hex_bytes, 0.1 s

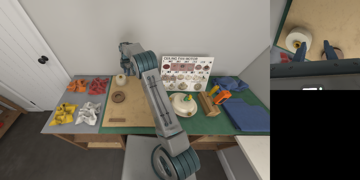R -68 561 655, 0 100 0, 59 0 -81, 44. Base. Camera 716, 0 77 64, 100 0 0

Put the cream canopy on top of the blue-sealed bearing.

7A17168317ED8067E59A7800800800
